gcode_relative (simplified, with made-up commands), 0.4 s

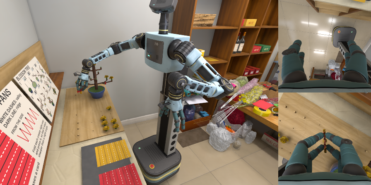R 590 -346 208, 42 17 -89, 39 -92 0, 1, tips 19 -9 131, 19 9 132, -19 10 131, -19 -8 131. L 260 397 286, 0 0 -100, 0 -100 0, 112, tips 19 66 131, 19 -66 131, -19 -66 131, -19 66 131. Base. Camera 692 820 751, -44 -77 -47, -87 49 2

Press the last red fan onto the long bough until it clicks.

T1 G91 G1 X-49.3 Y-18.3 Z49.7 A-0.1 B-0.1 C-4.9 S0.0
